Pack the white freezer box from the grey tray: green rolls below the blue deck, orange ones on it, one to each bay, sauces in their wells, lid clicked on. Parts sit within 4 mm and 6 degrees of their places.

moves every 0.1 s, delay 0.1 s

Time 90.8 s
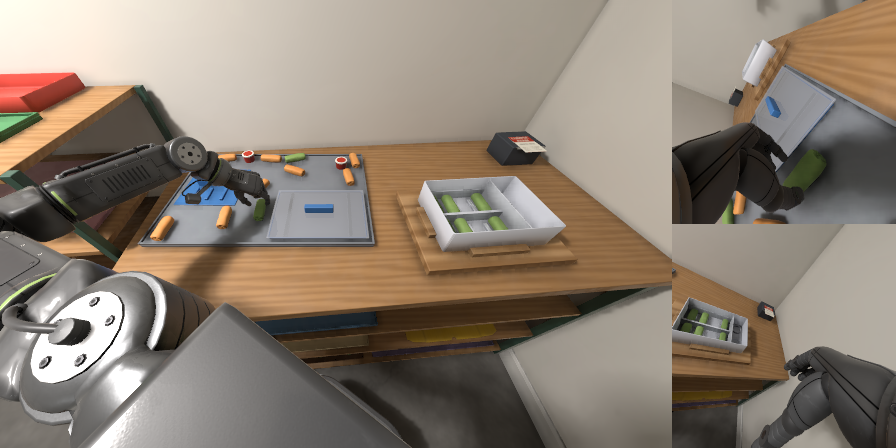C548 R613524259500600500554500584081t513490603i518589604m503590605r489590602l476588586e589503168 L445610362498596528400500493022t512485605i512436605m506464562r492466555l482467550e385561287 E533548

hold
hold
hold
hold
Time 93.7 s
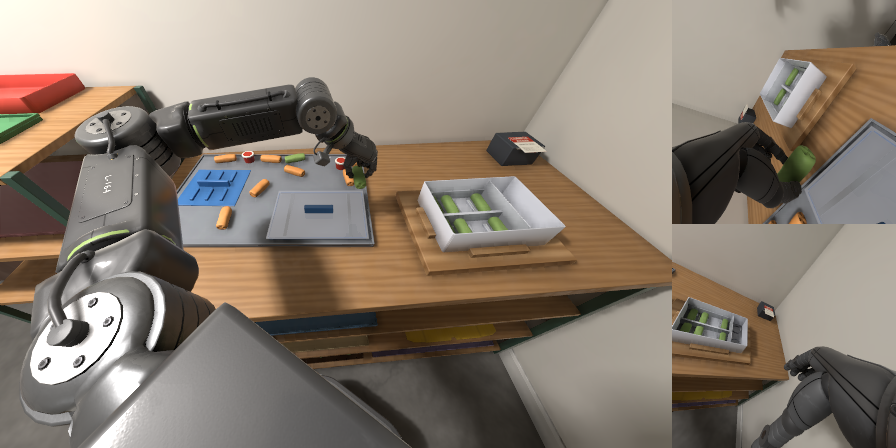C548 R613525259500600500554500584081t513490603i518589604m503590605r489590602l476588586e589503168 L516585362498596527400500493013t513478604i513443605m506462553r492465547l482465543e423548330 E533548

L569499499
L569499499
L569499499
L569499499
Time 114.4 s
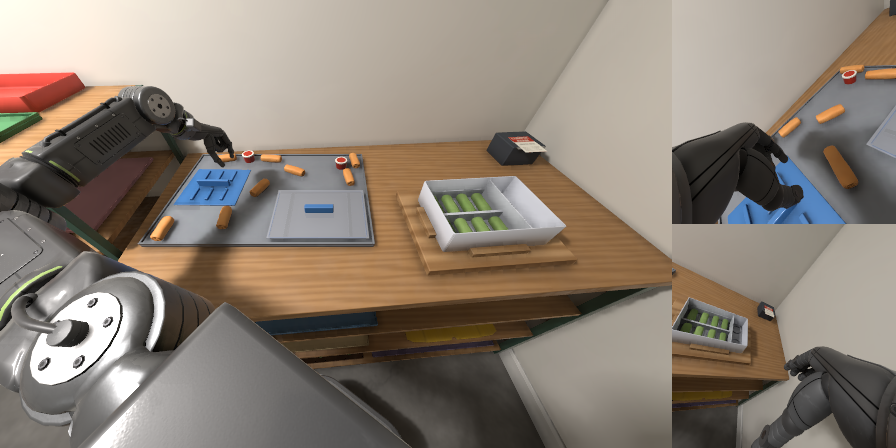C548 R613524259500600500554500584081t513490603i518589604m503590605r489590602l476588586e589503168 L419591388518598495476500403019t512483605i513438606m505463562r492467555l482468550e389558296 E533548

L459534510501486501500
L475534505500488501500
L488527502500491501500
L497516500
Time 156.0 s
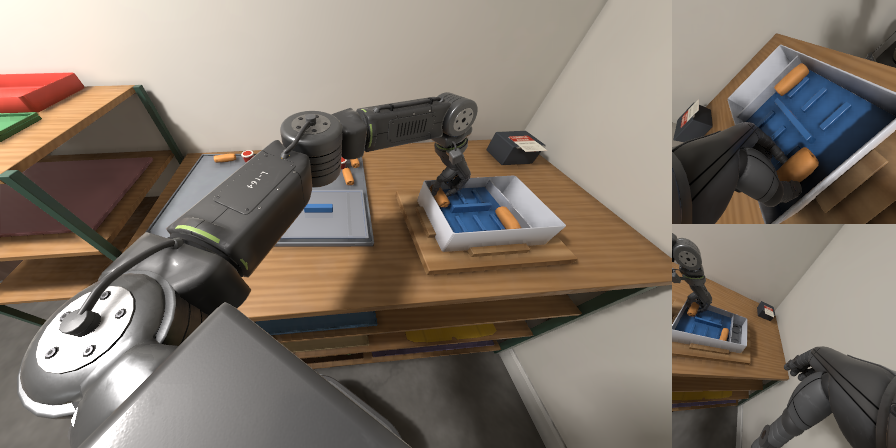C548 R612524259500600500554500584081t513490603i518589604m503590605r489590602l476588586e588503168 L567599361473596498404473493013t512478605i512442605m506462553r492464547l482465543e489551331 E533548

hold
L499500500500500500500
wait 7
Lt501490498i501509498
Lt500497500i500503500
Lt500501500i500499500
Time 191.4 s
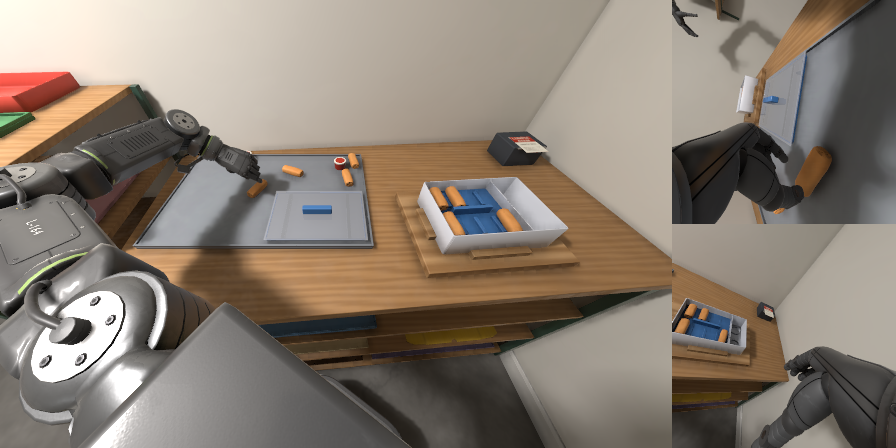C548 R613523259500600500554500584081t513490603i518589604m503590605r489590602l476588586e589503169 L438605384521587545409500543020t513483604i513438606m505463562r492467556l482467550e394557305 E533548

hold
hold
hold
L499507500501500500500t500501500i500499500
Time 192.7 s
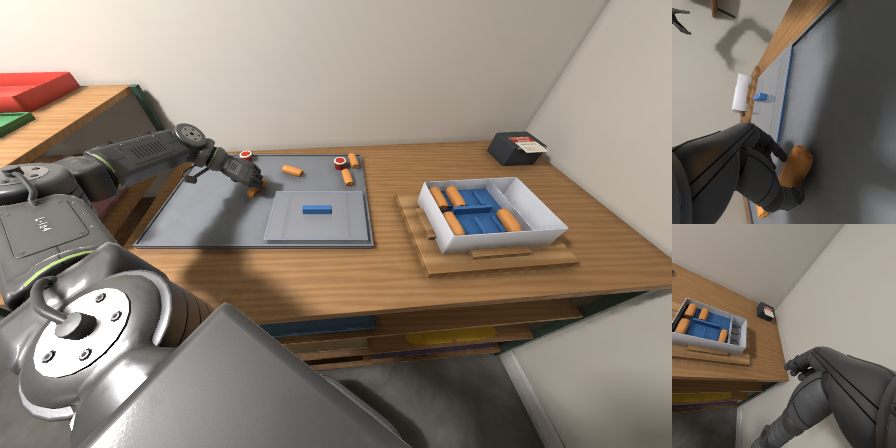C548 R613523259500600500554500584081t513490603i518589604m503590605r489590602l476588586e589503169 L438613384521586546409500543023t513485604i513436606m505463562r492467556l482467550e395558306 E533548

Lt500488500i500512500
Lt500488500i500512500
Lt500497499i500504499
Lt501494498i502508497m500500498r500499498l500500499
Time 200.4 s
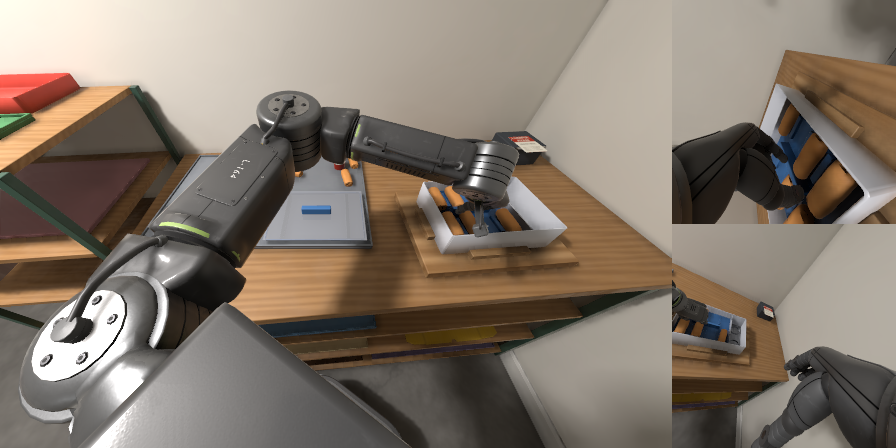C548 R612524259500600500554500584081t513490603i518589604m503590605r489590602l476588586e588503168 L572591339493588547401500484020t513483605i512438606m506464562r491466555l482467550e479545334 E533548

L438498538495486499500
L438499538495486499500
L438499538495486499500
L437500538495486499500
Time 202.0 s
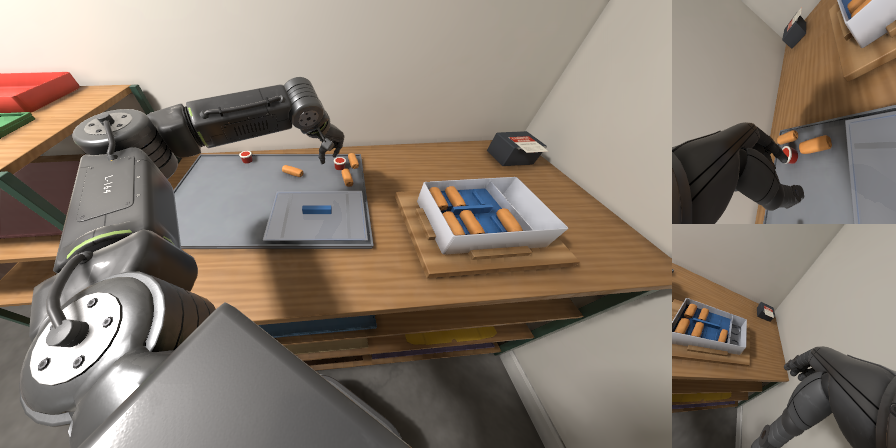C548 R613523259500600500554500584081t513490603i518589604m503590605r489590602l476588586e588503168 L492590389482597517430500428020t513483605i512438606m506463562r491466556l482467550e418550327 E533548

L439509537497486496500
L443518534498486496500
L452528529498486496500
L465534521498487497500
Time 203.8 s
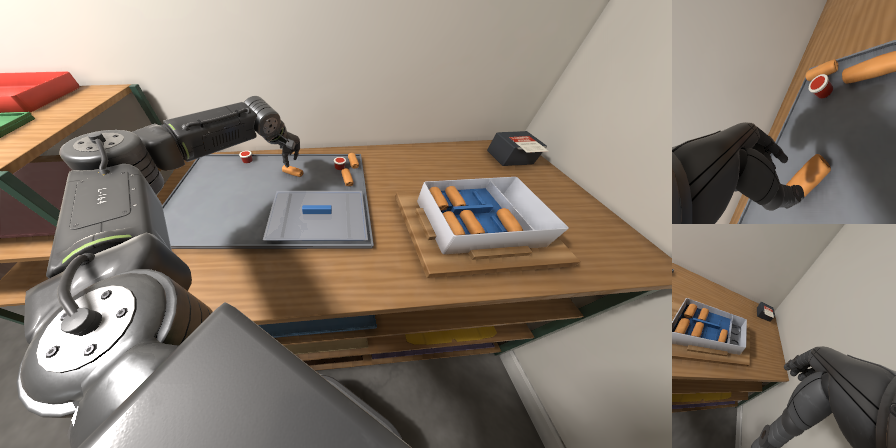C548 R613523259500600500554500584081t513490603i518589604m503590605r489590602l476588586e588503168 L463605407488599506455500411020t513483605i512438606m506463562r491466556l482467550e412555324 E533548

L500508499t500501500i501499500
L500516499t500502500i501498500
L500522499
L499521499
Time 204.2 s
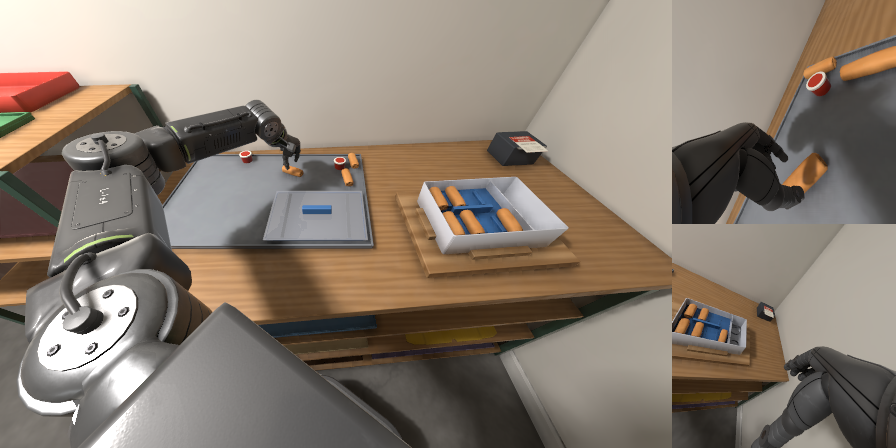C548 R613523259500600500554500584081t513490603i518589604m503590605r489590602l476588586e588503168 L463608407488599506455500411022t513484605i513436606m506463562r491466556l482467550e413556324 E533548

L499514499
hold
L500502499
hold
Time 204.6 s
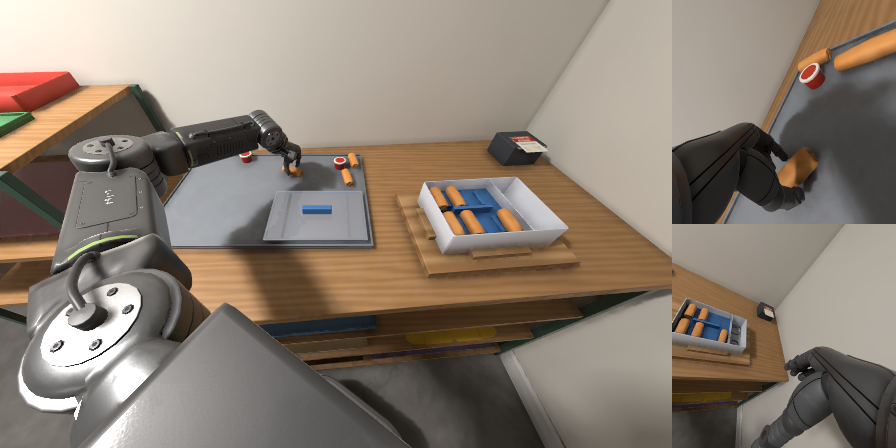C548 R613523259500600500554500584081t513490603i518589604m503590605r489590602l476588586e589503168 L463612407488599506455500411023t513485605i513436606m506463562r491466556l482467550e413557324 E533548

hold
L500499499
Lt500493500i500507500
Lt500488500i500513500
Lt500494499i500508499
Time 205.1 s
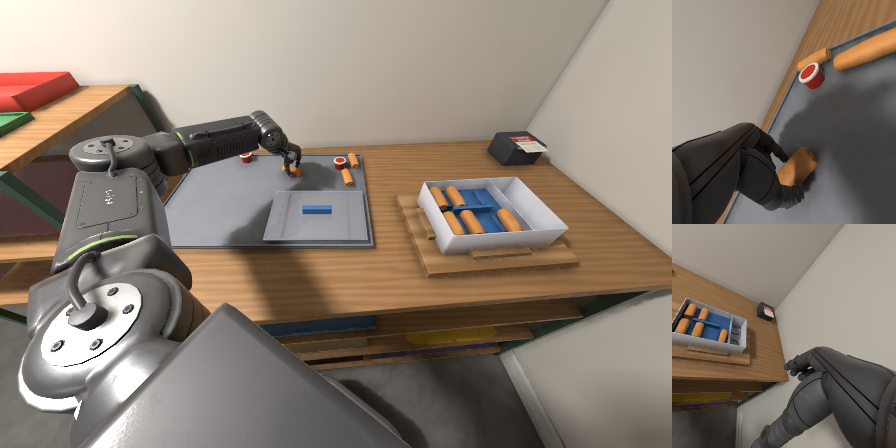C548 R613523259500600500554500584081t513490603i518589604m503590605r489590602l476588586e588503168 L463613407488599506455500411017t513482605i513440606m506463562r491466556l482467550e413557324 E533548

Lt500493499i500507498m500500499r500500499
Lt501489497i502511496m500500497r500500497l501500498
Lt501486496i502512496
L500492499m500500497l501500498
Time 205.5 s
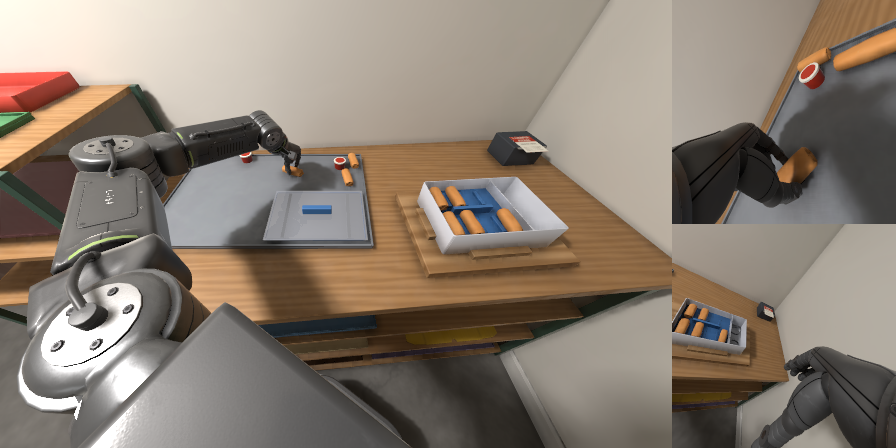C548 R613523259500600500554500584081t513490603i518589604m503590605r489590602l476588586e589503168 L463613407488599506455500411013t513479605i513443605m506463560r491466554l482467549e413557324 E533548

L501479498501502500500i501513497m500500497r500500498l501500498e498492499
L508465496501505499500r500500498
L519454492502509499500m500500497r500500498l500500498
L533453487502511499500
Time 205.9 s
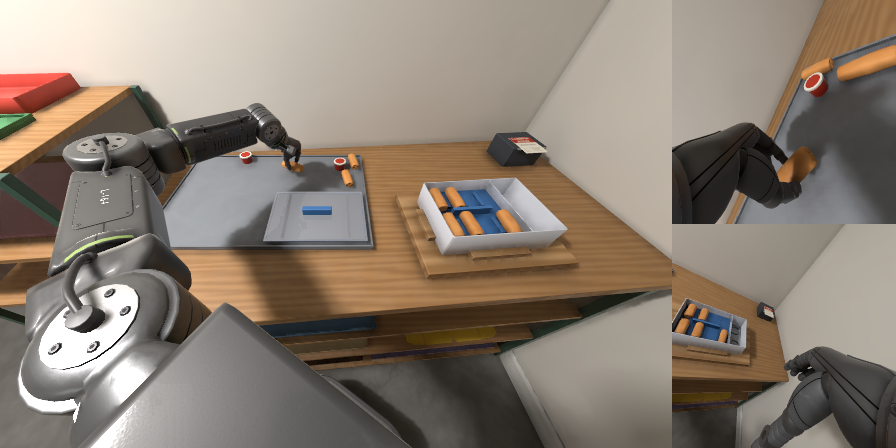C548 R613524259500600500554500584081t513490603i518589604m503590605r489590602l476588586e589503168 L464607407488599507452501412013t513478604i513443606m506463557r492466551l483467546e413556324 E533548

L545456483503513499500m500500498r500500498l500500498
L553463480503513498500m500500498r500500498
L557468478502513498500e516489509
L560473477502513498500
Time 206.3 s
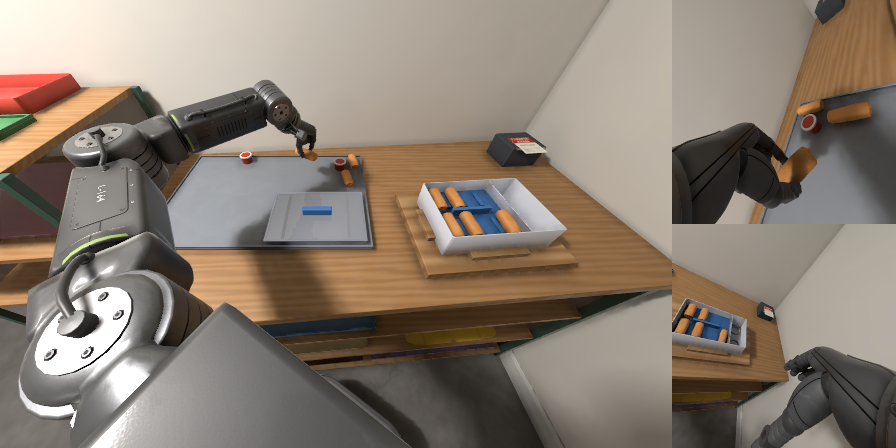C548 R613524259500600500554500584081t513490603i518589604m503590605r489590602l476588586e589503168 L479593402491599512440504420013t513479604i513443606m506463554r492467549l482467544e414553325 E533548

L561477476502513498500m500499499r500499499l500499499
L562483476502513498500
L563488476502513497500
L564493476502513497500
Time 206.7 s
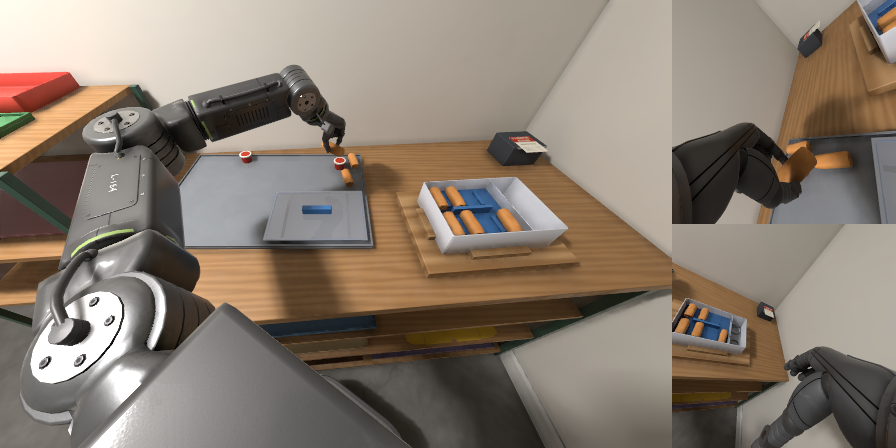C548 R613523259500600500554500584081t513490603i518589604m503590605r489590602l476588586e588503168 L499585394495599515429507430013t513479604i512443606m506462553r492466548l482466543e422549329 E533548

L564496476502513497500r500499499l500499499e533496513
L565499476502513497500e537495513
L565499476502513497500
L564500476502513497500
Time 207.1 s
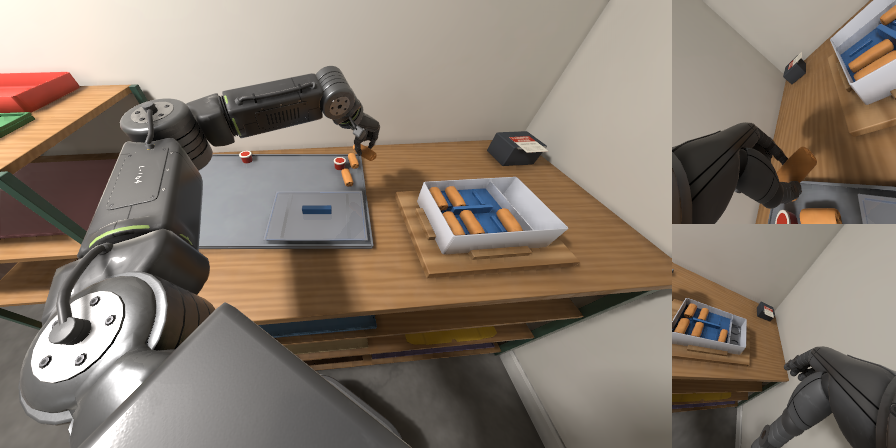C548 R613523259500600500554500584081t513490603i518589604m503590605r489590602l476588586e588503168 L521584387500598518420511441013t513479604i512443606m506462553r492465547l482465543e432548334 E533548

L564499476502513497500r499499499
L564499476501513497500
L564499476501512497500e548499505
L564499476501512497500e548499502
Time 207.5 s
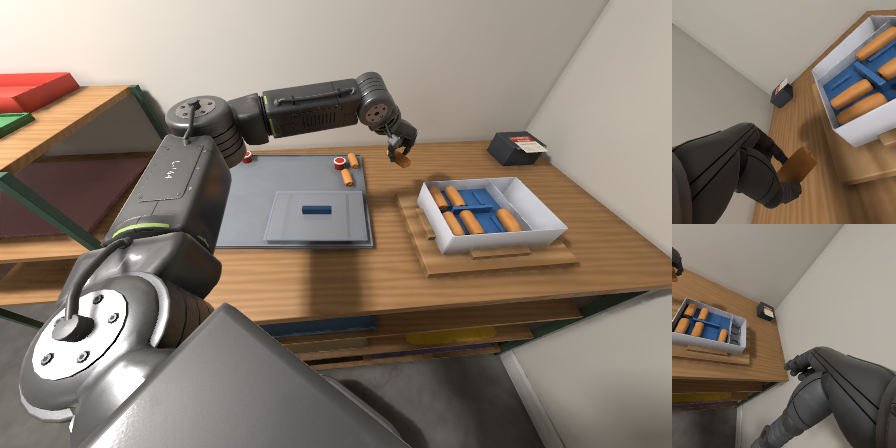C548 R612523259500600500554500584081t513490603i518589604m503590605r489590602l476588586e588503168 L543584379506598519412514454013t513478604i512443606m506462553r491464547l482465542e447548337 E533548

L564499476502512496500e550499500
L564499476502512496500
L564500476502512496500
L564500477501512497500
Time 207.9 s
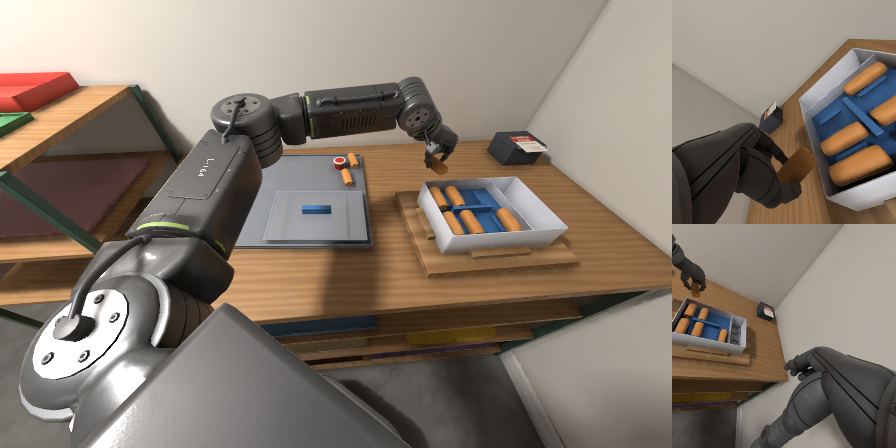C548 R612523259500600500554500584081t513490603i518589604m503590605r489590602l476588586e588503168 L565584371512597519407517467013t513478604i512443606m506462553r491464547l482465542e463547338 E533548

L564499477501512497500
L562501477501512497500
L560503478501512496500
L550509482501512496500
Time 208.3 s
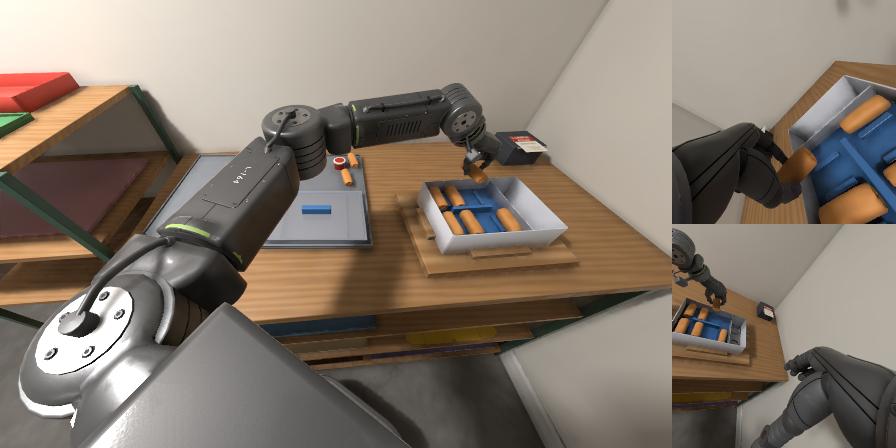C548 R612523259500600500554500584081t513490603i518589604m503590605r489590602l476588586e588503168 L586584364517597517404520480013t513478604i512443606m506462553r491464547l482465542e482550334 E533548

L533515488501511496500
L516516494501508497500
L504511498
hold
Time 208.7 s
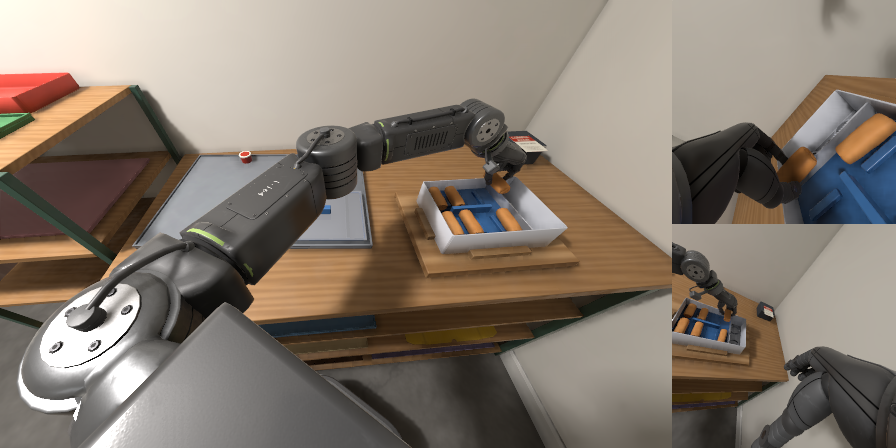C548 R612523259500600500554500584081t513490603i518589604m503590605r489590602l476588586e588503168 L598589360522596516403523492013t513478604i512443606m506462553r491464547l482465542e495555328 E533548

hold
hold
hold
hold
hold
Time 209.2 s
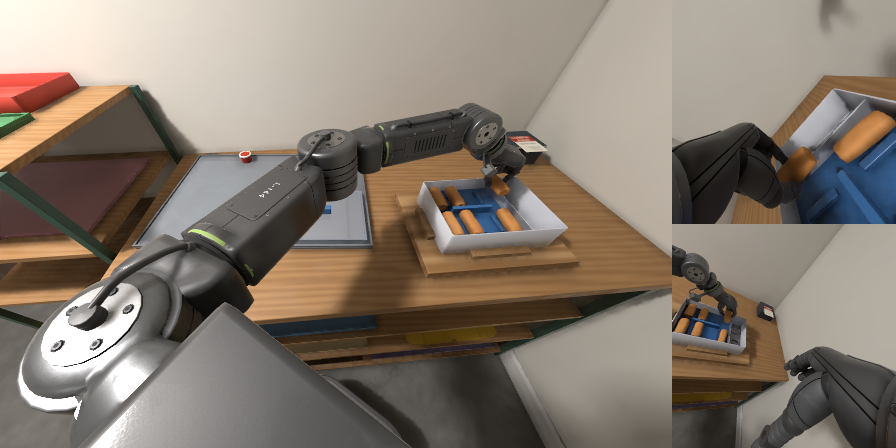C548 R612523259500600500554500584081t513490603i518589604m503590605r489590602l476588586e588503168 L598590360523596516403524493013t513478604i512443606m506462553r491464547l482465542e495556328 E533548

L497499500
L497499500
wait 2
Lt500487497i502514496
hold
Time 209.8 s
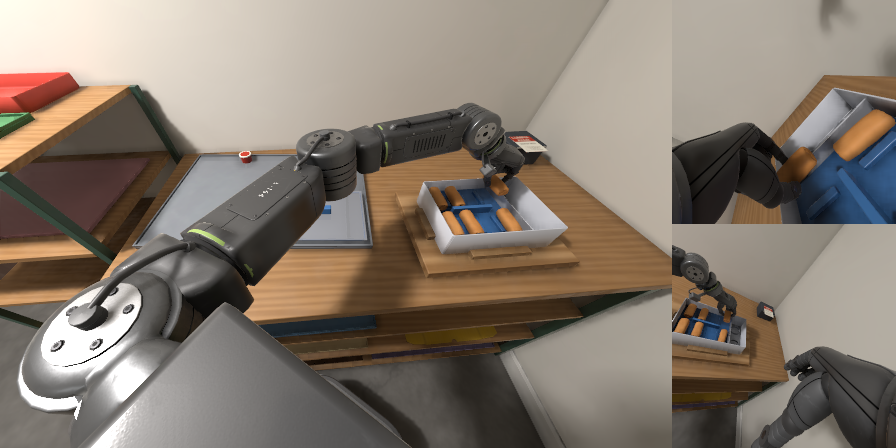C548 R612523259500600500554500584081t513490603i518589604m503590605r489590602l476588586e588503168 L598590360523596516403524493013t513478604i512443606m506462553r491464547l482465542e495556328 E533548

L498500500500501500500
L498504500500502500500
L498509500501503500500
L499517499501503500500e501508498
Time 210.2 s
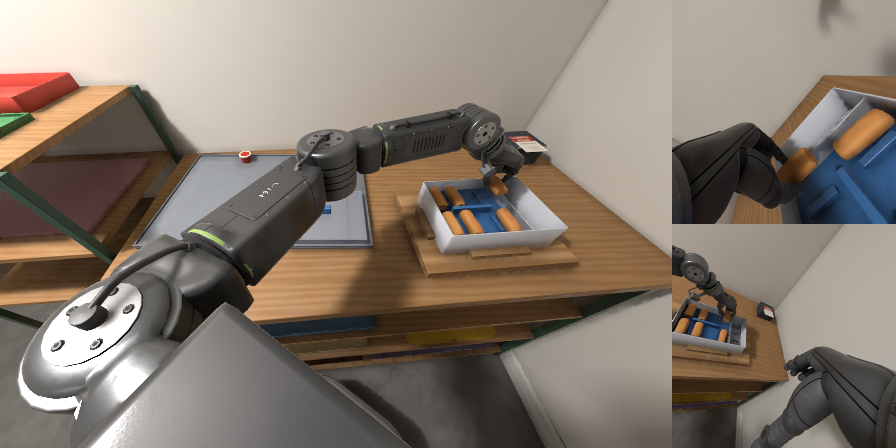C548 R612523259500600500554500584081t513490603i518589604m503590605r489590602l476588586e588503168 L598590360523596516403524494013t512479604i512443606m506462553r491464547l482465542e495557328 E533548

L499522500e503510498
L500521500
L500518499
hold
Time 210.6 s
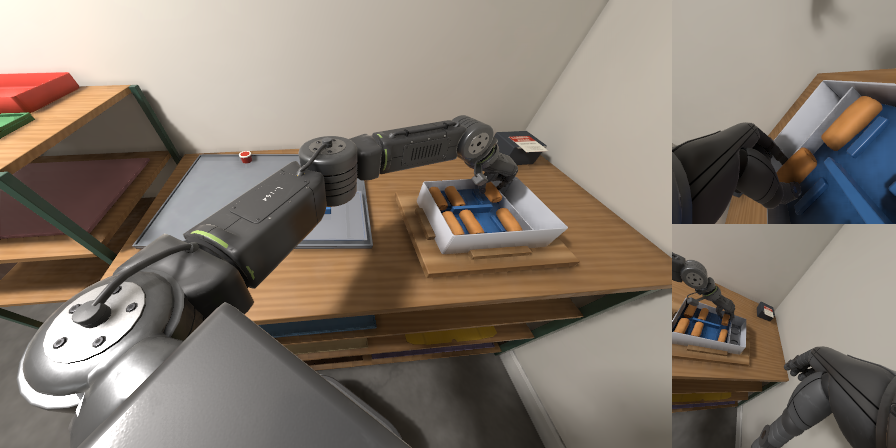C548 R612523259500600500554500584081t513490603i518589604m503590605r489590602l476588586e588503168 L598597360523596516403524496013t512479604i512443606m506462553r491464547l482465542e496560328 E533548

L499504499
hold
hold
hold
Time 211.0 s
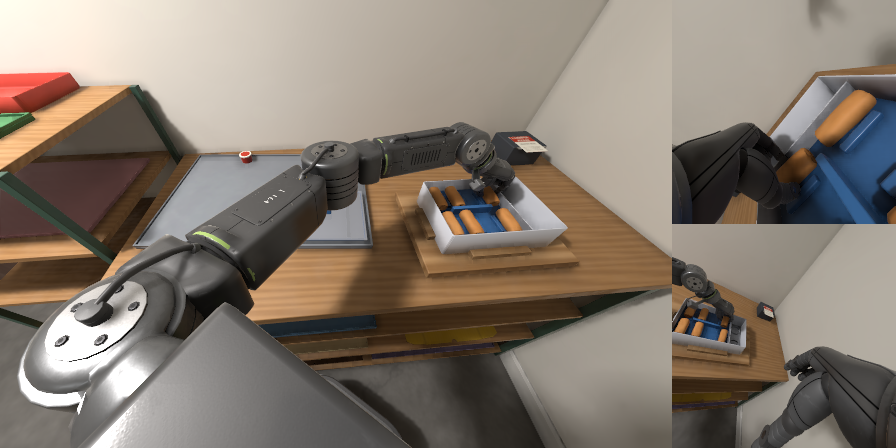C548 R612523259500600500554500584081t513490603i518589604m503590605r489590602l476588586e588503169 L598599360523596516403524496013t511479604i512443606m506462553r491464547l482465542e496561328 E533548

L499500500
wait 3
Lt501492498i501508498
Lt500499500i500501500
Lt500501500i500499500
Lt500502500i500499500
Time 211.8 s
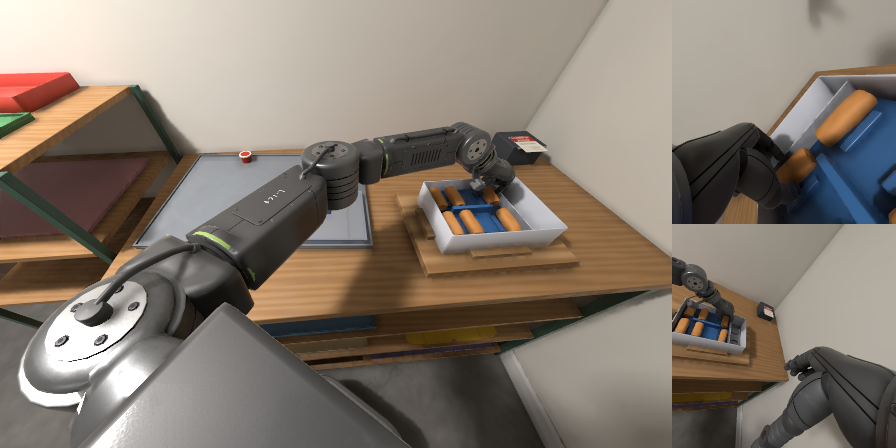C548 R612523259500600500554500584081t513490603i518589604m503590605r489590602l476588586e588503168 L598599360523596516403524496014t511479604i512442606m506462553r491464547l482465542e496561327 E533548

Lt500503500i500499500
Lt500504500i500498500
Lt500505500i500497500
Lt500505500i500496499
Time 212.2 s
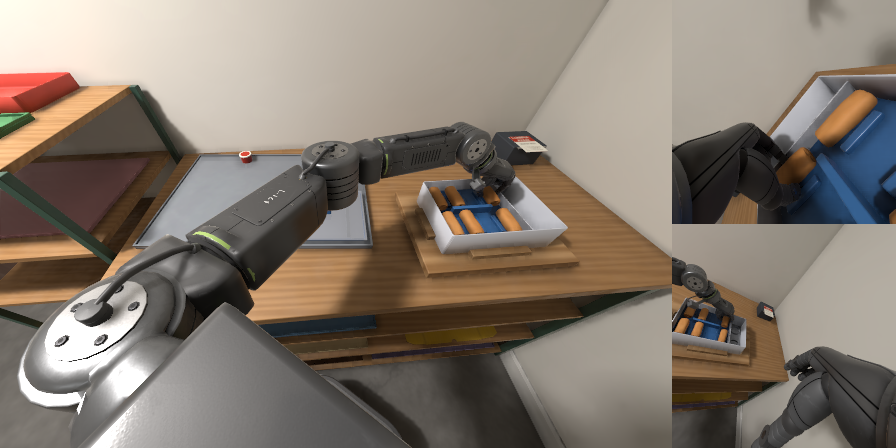C548 R612523259500600500554500584081t513490603i518589604m503590605r489590602l476588586e588503168 L598599360523596516403524496016t511480604i512441606m506462553r491464547l482465542e496561327 E533548

Lt500506501i500496500
Lt500506501i500496500
L498498499i500495501
L497493499t500506501
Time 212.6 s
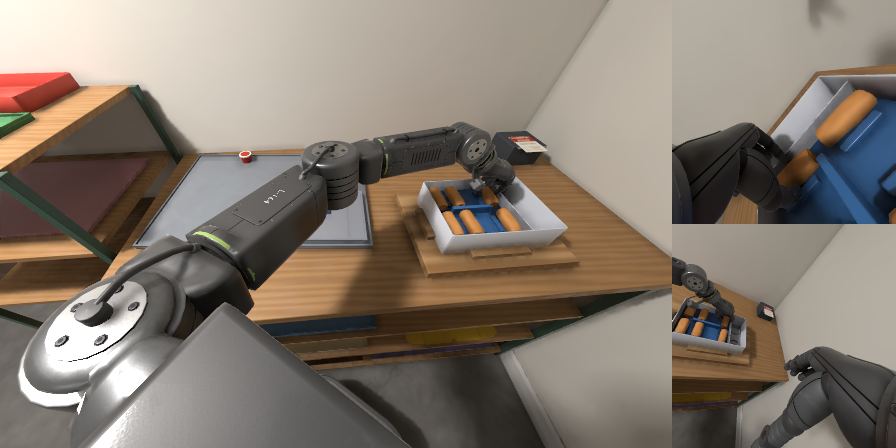C548 R612523259500600500554500584081t513490603i518589604m503590605r489590602l476588586e588503168 L598599360523596516403524496018t511482604i513440605m506462553r491464547l482465542e496561327 E533548

L496485500
L495473501500500500500t501502500i500496500
L488466503500499501500t501498500i500499500m500501502r500500501l500500501
L472466510499499503500t501496500i500502500m500501505r500501503l500501504
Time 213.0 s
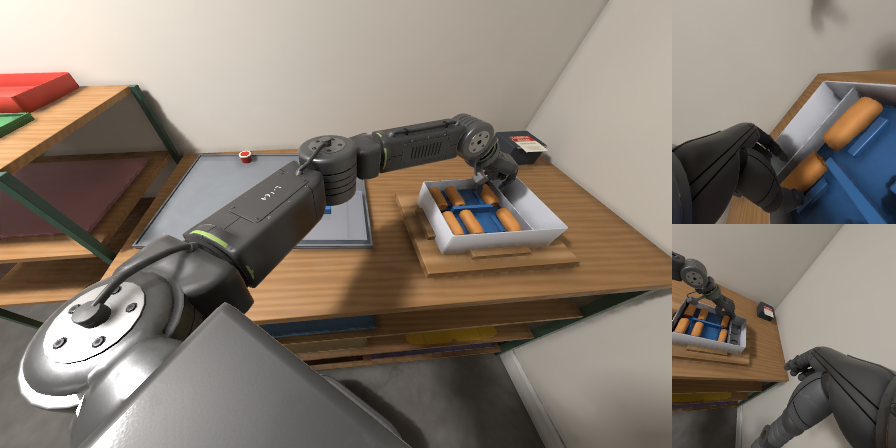C548 R612523259500600500554500584081t513490603i518589604m503590605r489590602l476588586e588503168 L597593360523596516403523496025t511487605i513435606m506462553r491464547l482465542e495559328 E533548

L456471517499498504500i500503500r500501506l500501503
L443482523499498504500m500500505r500500504l501501505e455488520
L437491525499498504500m500500505r500500502
L435497525499498504500r500500502l501501503
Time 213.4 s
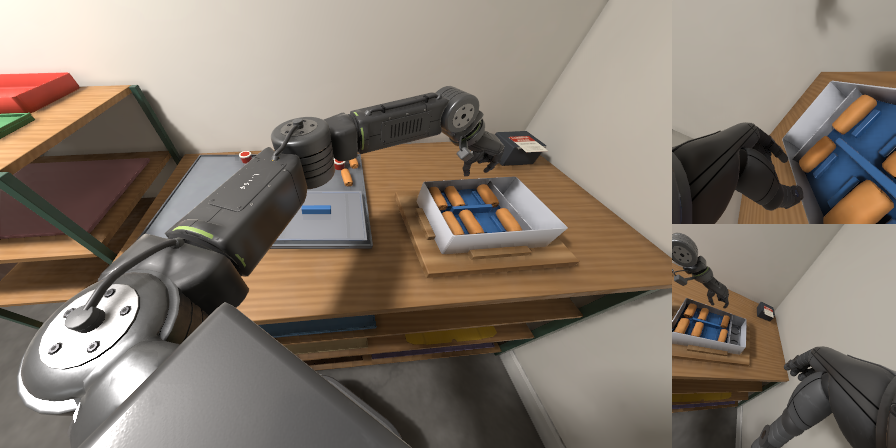C548 R612524259500600500554500584081t513490603i518589604m503590605r489590602l476588586e588503168 L583585366518597516402520494020t512483605i513438606m506463559r491465552l482467547e485554333 E533548

L435499525499498505500l500500501
L435499525499498505500t501500500r500500502l500500501
L435500526499498505500e454500505
L435500526499498505500e454498502
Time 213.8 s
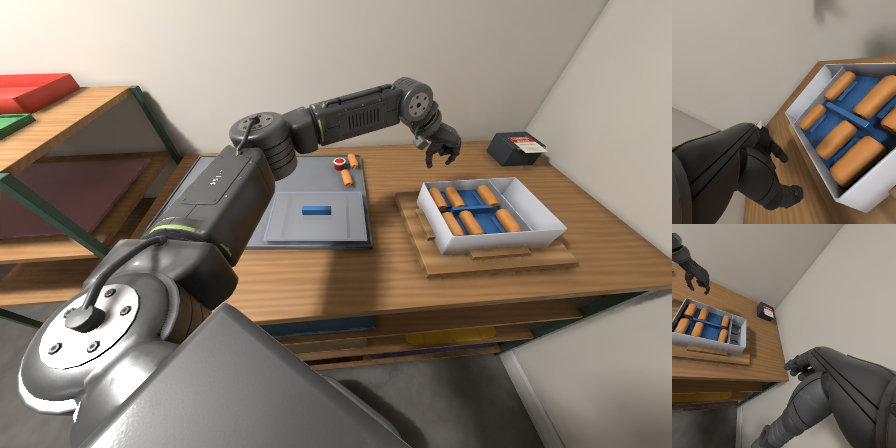C548 R612524259500600500554500584081t513490603i518589604m503590605r489590602l476588586e588503168 L562585375513598516402515491020t512483605i513438606m506463562r491465554l482467549e468554337 E533548

L435500526499498505500r500501501
L435500526499498504500
L436504525499498504500
L436508525499498504500
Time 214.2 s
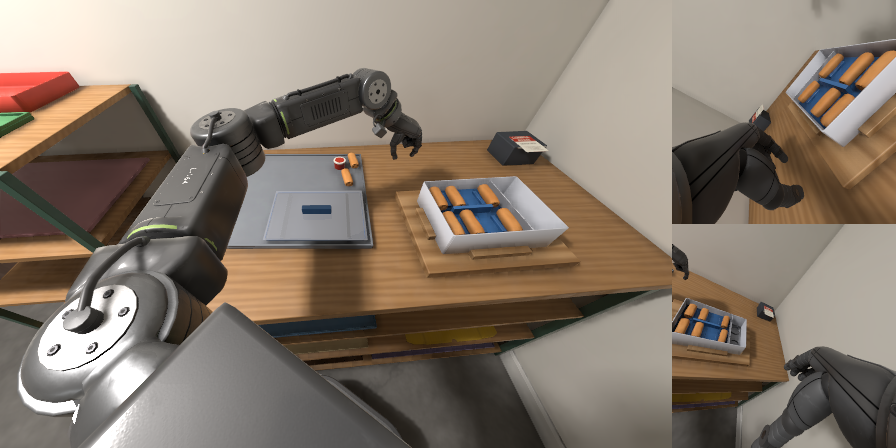C548 R612523259500600500554500584081t513490603i518589604m503590605r489590602l476588586e588503168 L541585383509598515401510489020t513483605i513438606m506463562r491466555l482467550e453553338 E533548

L438513525499498505500
L439519525499498505500e471506495
L443525523500498505500e474506494
L450533520500498504500
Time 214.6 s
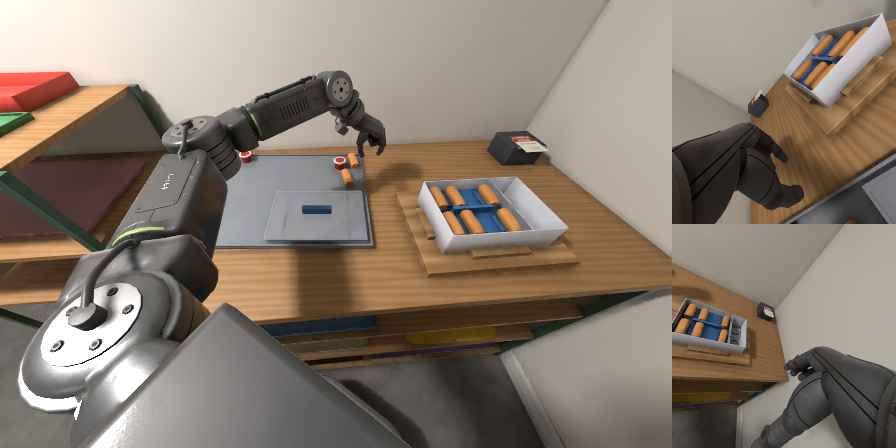C548 R612523259500600500554500584081t513490603i518589604m503590605r489590602l476588586e588503168 L521589392504599515401506487020t513483605i513438606m506463562r491466555l482467550e442555337 E533548

L461537515499498504500
L476536509499498504500
L488529504
L496517500
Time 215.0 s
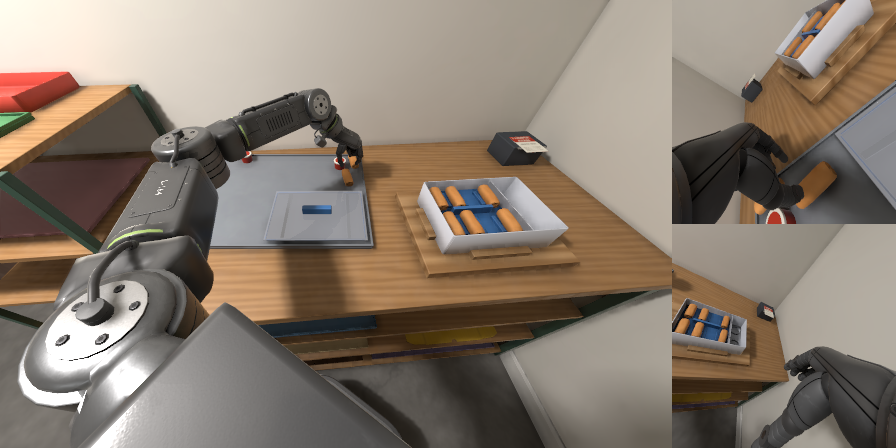C548 R613523259500600500554500584081t513490603i518589604m503590605r489590602l476588586e588503168 L509601397499599514401501484020t513483605i513438606m506463562r491466555l482467550e436559335 E533548

L499507499
hold
hold
hold
hold
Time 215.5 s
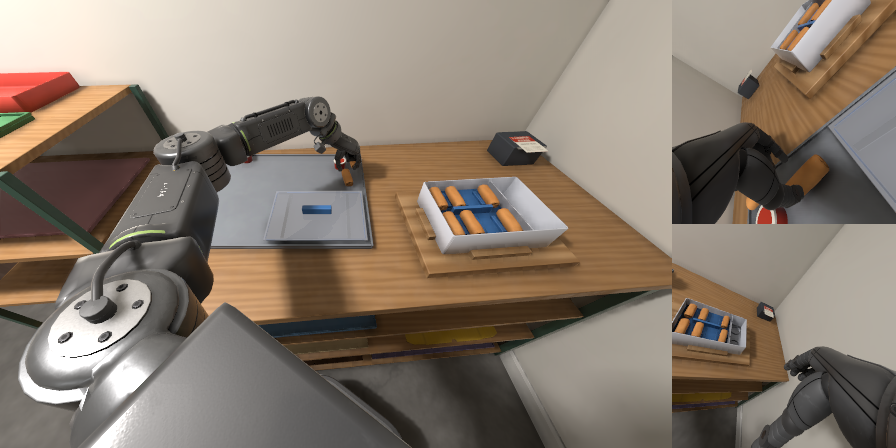C548 R613523259500600500554500584081t513490603i518589604m503590605r489590602l476588586e588503168 L508605397498599514401500484020t513483605i513438606m506463562r491466555l482467550e436561335 E533548

hold
L501499499
hold
L501499498
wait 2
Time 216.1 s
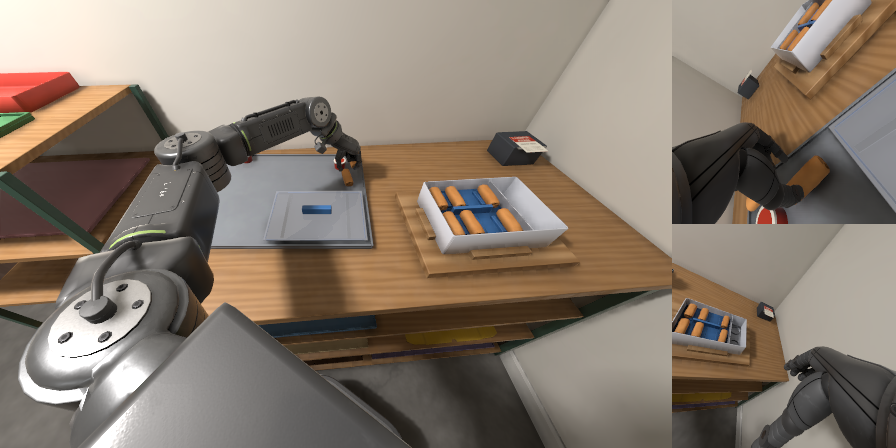C548 R612523259500600500554500584081t513490603i518589604m503590605r489590602l476588586e588503168 L508605397498599514401500484020t513483605i513438606m506463562r491466555l482467550e436561335 E533548

hold
L499507501t500501500
L499515503t500503500i500498500
L499521503
L499521502
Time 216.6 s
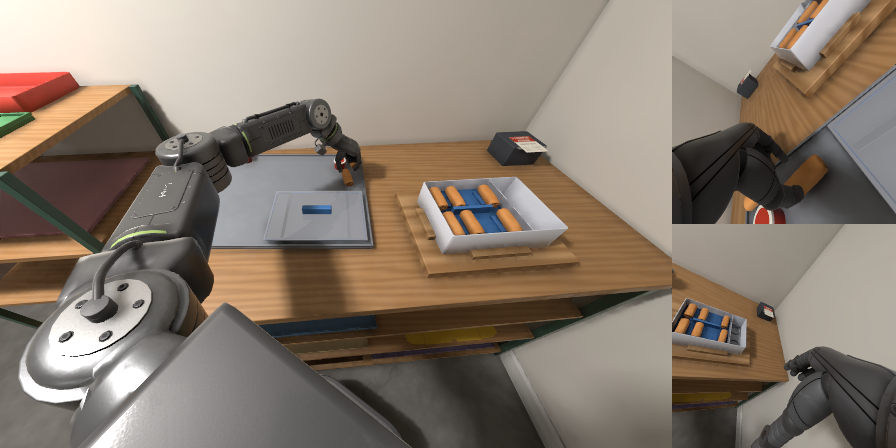C548 R613523259500600500554500584081t513490603i518589604m503590605r489590602l476588586e588503168 L508607397498599514401500484021t513484605i513437606m506463562r491466555l482467550e436562335 E533548

L499515500
L499507499
hold
hold
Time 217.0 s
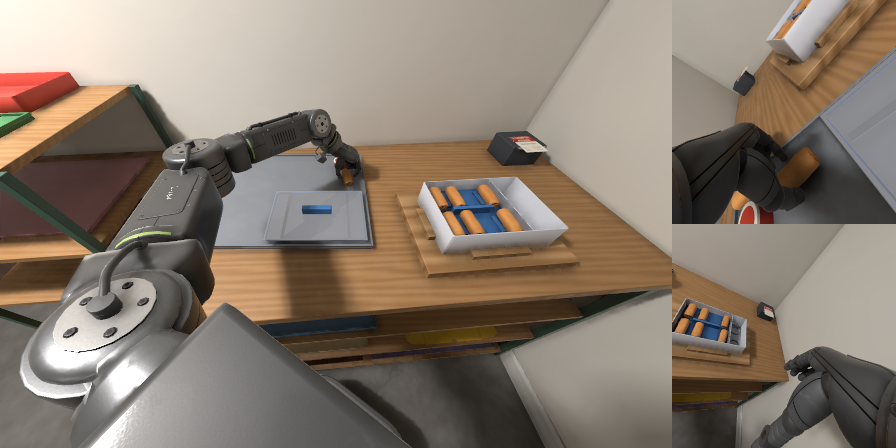C548 R612523259500600500554500584081t513490603i518589604m503590605r489590602l476588586e588503168 L508612398498599514401500484023t513486605i513436606m506463562r491466555l482467550e437564335 E533548

hold
Lt500493500i500507500
Lt500487500i500512500
Lt500487500i501512500
Lt500495499i500506499
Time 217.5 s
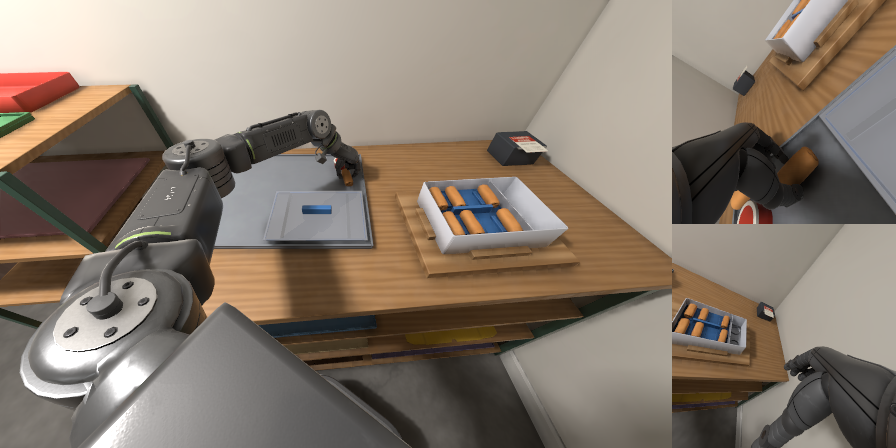C548 R613523259500600500554500584081t513490603i518589604m503590605r489590602l476588586e588503168 L508613398498599514401500484015t513480605i513442606m506463562r491466555l482467550e437564335 E533548

Lt501491497i502510497m500500498r500500498l501500499
Lt501488496i502513495m500500497l501500498
L500492499t501487496i502512496r500500497
L500479498m500500497l501500498
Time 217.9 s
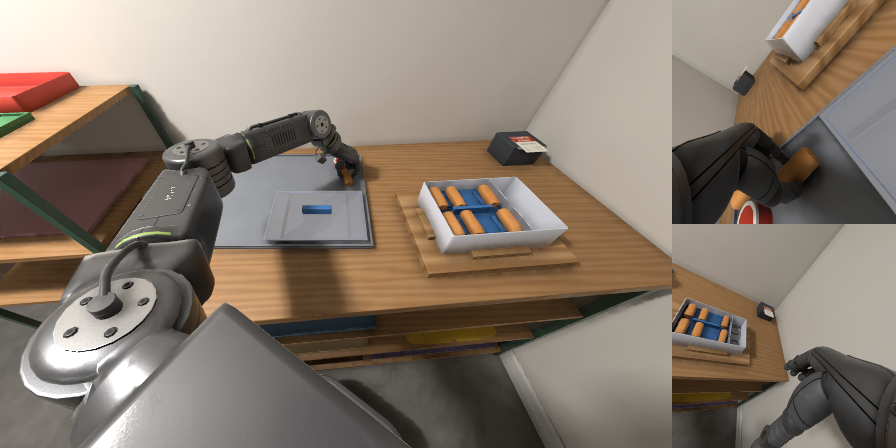C548 R613523259500600500554500584081t513490603i518589604m503590605r489590602l476588586e588503168 L508613398498599514401500484013t513479605i513444606m506463560r491466554l482467549e437564335 E533548

L506465494r500500498l500500498e501484502
L517454486500501500500m500500497r500500498l500500498e503479502
L530452476
L541456468500502500500m500500497r500500498l500499498
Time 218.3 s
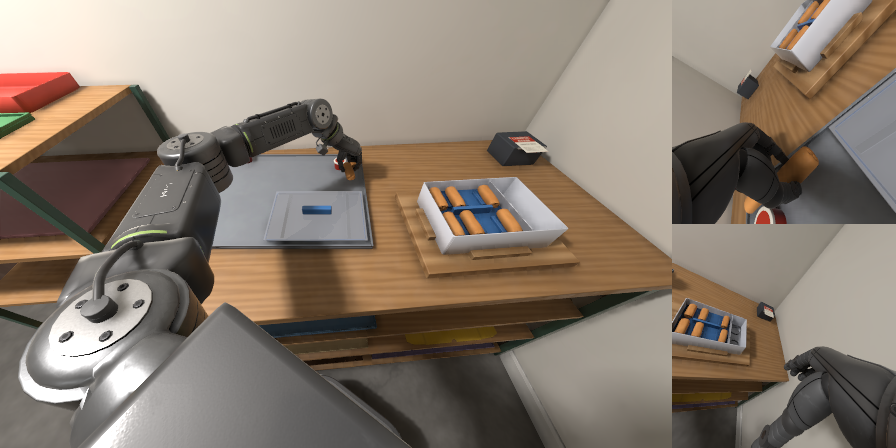C548 R612523259500600500554500584081t513490603i518589604m503590605r489590602l476588586e588503168 L510604397498599514401500484013t513479604i513443605m506463557r491466551l482467546e437560335 E533548

L547463463
L550469461500502500500m500500498r500499498l500499498
L552474460e525485504
L554478458500502500500e530486504
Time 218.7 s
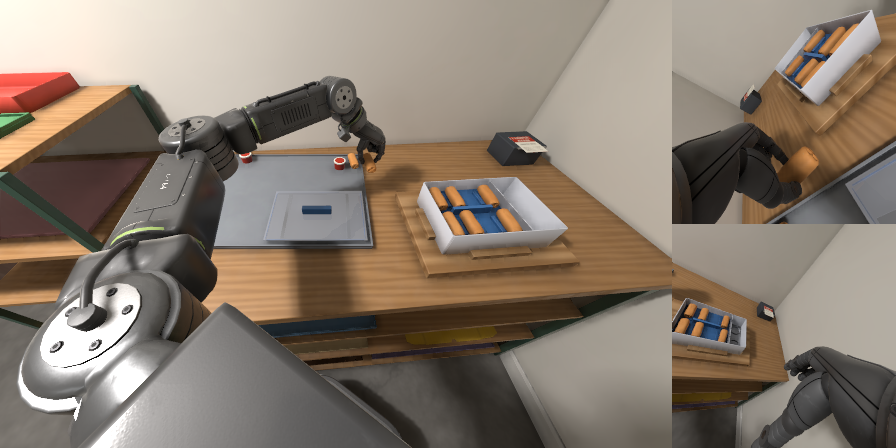C548 R612523259500600500554500584081t513490603i518589604m503590605r489590602l476588586e588503168 L525591386498599514401500486013t513479604i513443605m506463554r492466549l482466544e441555337 E533548

L555484457m500499499r500499499l500499499e533486503
L556489456500502500500
L556493456
L556496456500502499500
